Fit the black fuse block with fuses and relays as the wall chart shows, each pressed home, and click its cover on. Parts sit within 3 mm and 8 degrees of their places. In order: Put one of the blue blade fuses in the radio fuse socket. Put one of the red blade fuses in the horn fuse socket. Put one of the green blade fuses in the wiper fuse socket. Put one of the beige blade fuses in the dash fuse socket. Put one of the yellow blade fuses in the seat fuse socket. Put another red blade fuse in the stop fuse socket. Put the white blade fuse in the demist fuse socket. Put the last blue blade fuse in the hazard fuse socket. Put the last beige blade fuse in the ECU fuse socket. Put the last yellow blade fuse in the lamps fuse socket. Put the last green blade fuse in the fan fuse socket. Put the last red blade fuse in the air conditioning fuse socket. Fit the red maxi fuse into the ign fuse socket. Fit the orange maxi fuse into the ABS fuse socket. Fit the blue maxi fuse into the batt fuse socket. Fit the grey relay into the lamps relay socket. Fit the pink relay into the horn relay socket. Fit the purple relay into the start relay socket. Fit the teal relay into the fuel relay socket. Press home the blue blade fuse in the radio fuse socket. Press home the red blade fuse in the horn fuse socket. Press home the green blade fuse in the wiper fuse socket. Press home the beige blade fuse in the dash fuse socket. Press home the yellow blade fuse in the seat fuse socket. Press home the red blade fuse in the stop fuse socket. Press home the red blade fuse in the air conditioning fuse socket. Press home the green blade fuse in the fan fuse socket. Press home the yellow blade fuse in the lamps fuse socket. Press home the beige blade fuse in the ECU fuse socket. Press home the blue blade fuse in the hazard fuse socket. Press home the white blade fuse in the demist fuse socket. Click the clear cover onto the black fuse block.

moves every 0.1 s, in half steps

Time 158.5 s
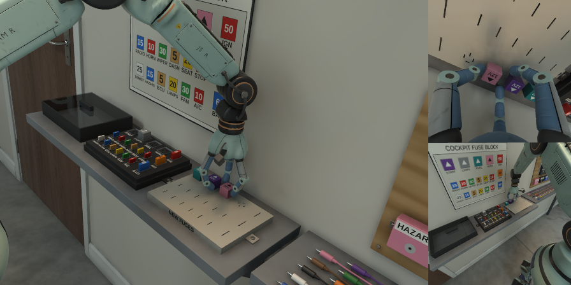C526 R521628453500600500429500571047t500463647i524514646m475514646e454514429

Ri496498500m503498500
Ri496498500m503498500
Ri496497500m503498500
Ri496497500m503498500
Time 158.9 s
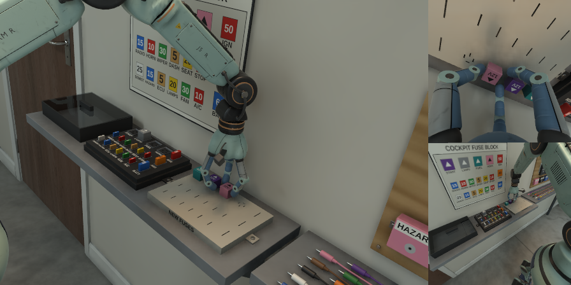C526 R521628453500600500429500571041t500463647i520511647m478512646e454514429

Ri496497500m503498500
Ri496498500m499501500
Ri496498500
Ri496498500
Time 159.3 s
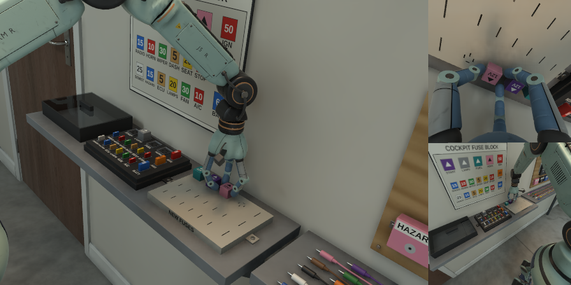C526 R521628453500600500429500571037t500463646i515509647m479512646e454514429

Ri496498500
Ri496497500
Ri496497500
Ri495497500
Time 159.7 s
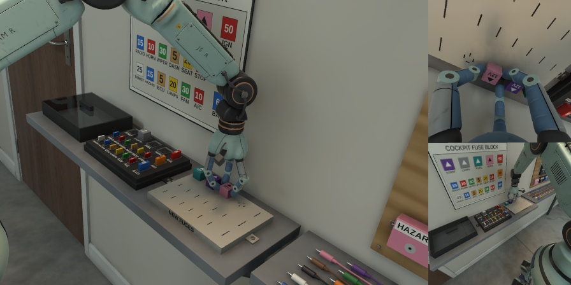C526 R521628453500600500429500571034t500463646i511506647m478513646e454514429

Ri495498500
Ri499500499
Rt500515496i483490488m517490492
Rt500529489i470482472m532481479
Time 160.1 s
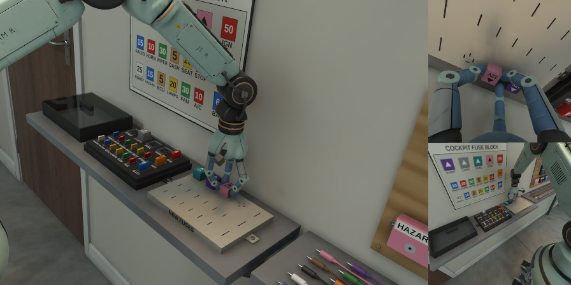C526 R521628453500600500429500571022t500465646i504505644m486508643e454514429

Rt500538481i463478459m539477467
Ri469478464m527484476
Rt500537481i468478463m528484475
Rm527484476
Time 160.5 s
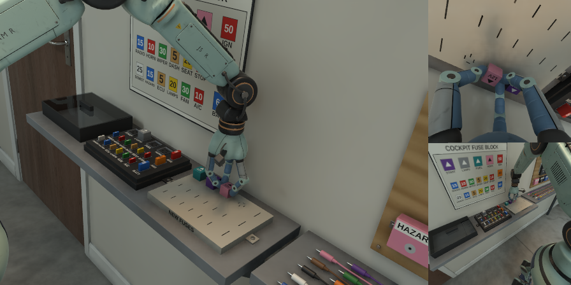C526 R521628453500600500429500571016t500468645i502505643m492505640e454514429

Rt500536482i468477463
hold
R500496503
R500492503
R500476503
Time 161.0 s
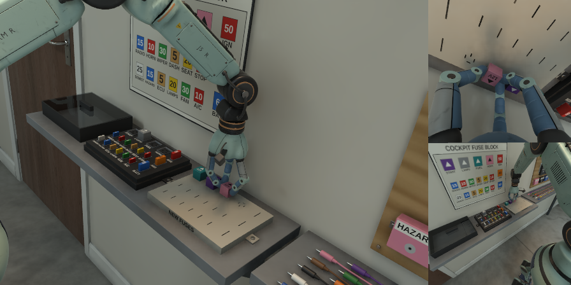C526 R521627453500600500429500571016t500468645i501505643m492505640e454514428

R498458503
R498452503
R498458503
R485474516
